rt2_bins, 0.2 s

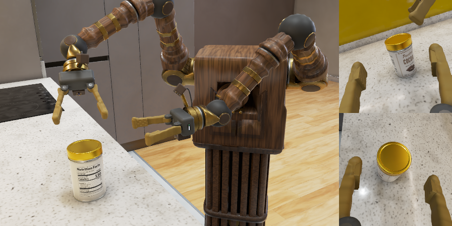R 585 -342 184, 63 37 -68, 50 -87 0, 100. L 553 -194 144, 60 -80 -5, -80 -60 0, 100. Camera 1283 89 467, -90 -26 -34, -27 96 -3

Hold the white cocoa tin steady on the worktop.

0 128 128 128 128 128 128 0 128 128 116 128 128 128 0
